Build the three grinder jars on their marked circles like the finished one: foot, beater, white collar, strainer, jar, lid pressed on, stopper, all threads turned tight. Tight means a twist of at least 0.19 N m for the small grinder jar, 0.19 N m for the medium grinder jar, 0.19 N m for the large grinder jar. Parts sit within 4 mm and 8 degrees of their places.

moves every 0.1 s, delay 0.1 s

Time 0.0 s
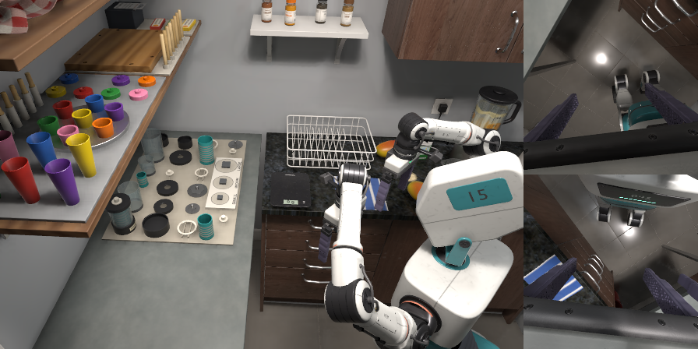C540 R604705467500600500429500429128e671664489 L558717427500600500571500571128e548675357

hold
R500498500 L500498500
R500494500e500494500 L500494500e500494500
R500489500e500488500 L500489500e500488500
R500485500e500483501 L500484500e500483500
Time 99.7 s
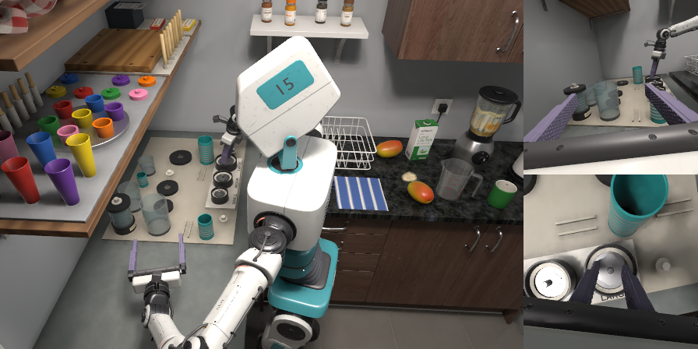C540 R459764591475596509536500593042e550685590 L421731444480500598598500520128e471688328

hold
R500487500
R499472501500500499500
R496461502499500497500
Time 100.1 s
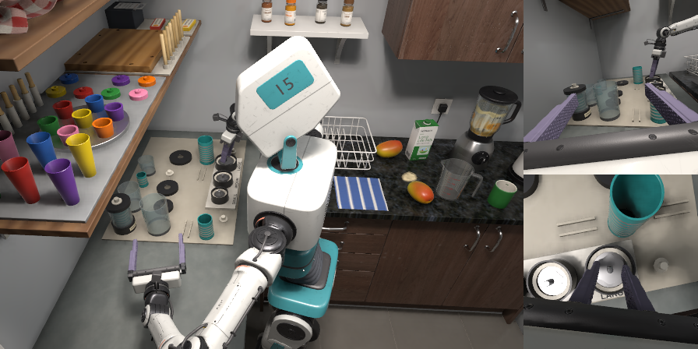C540 R459760591476597509536500593042e550685590 L421731444480500598598500520128e471688328

R490458506498500495540
R480464512497500492540e463484502 Le500500499
R470474517496500491540
R464486521497500490540
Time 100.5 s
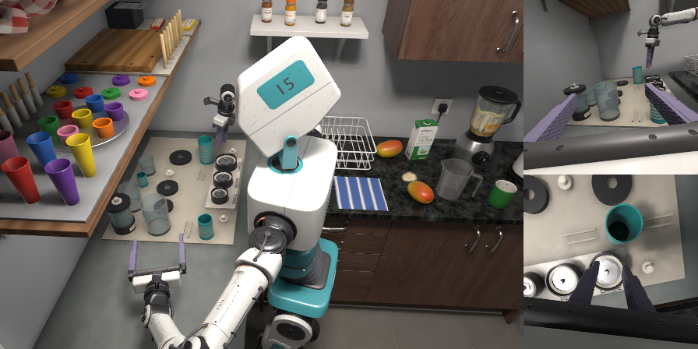C540 R453743595485599506536500593054e541681591 L421731444480500598598500520128e471688328

R465496521497500490520
R470500518497500492500
R478501514498500495500
R489501508500501497500
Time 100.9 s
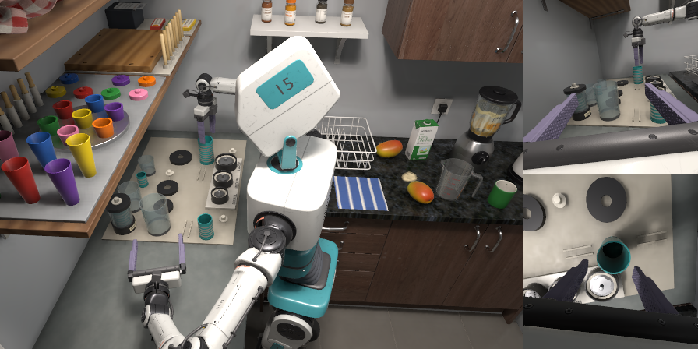C540 R438741602498600500536501593085e515676586 L421731444480500598598500520128e471688328

hold
hold
hold
hold
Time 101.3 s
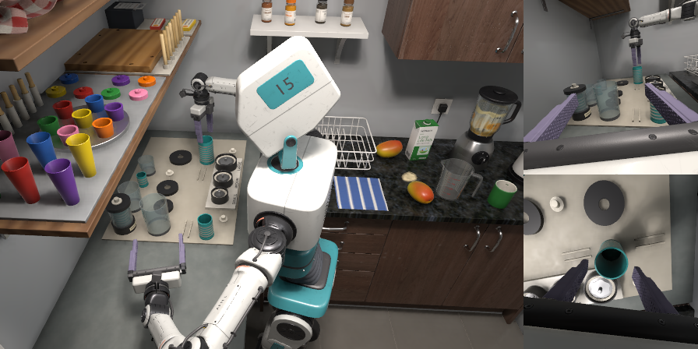C540 R437741604500600500536500593085e509676584 L421731444480500598598500520128e471688328

hold
R498509501
R497517502500502501500
R498520502
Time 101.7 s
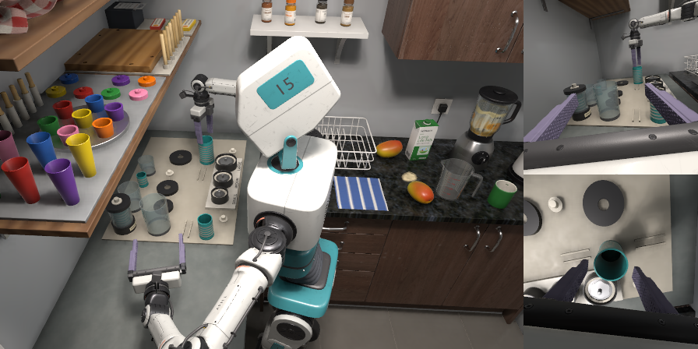C540 R436744604500600500537500593085e509677584 L421731444480500598598500520128e471688328

R500518501
R500514500
R500510500500500500481
R499505500500498500500
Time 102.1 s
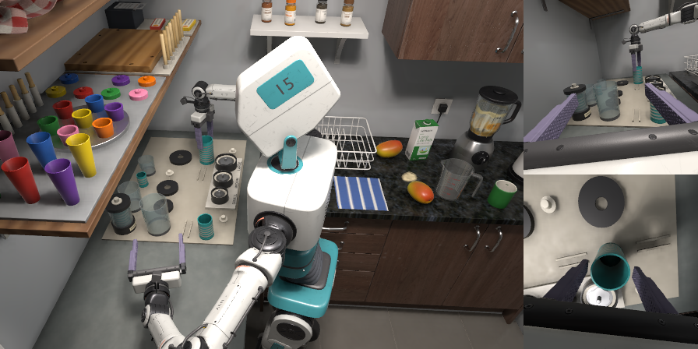C540 R436751604499600500538500592085e509680584 L421731444480500598598500520128e471688328

hold
R500500500500499500500
hold
hold
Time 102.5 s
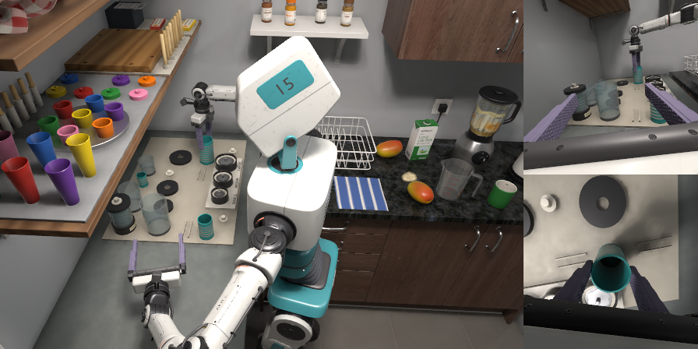C540 R436752604499600500536500593068e509680584 L421731444480500598598500520128e471688328

hold
R500500500500500500497
hold
hold
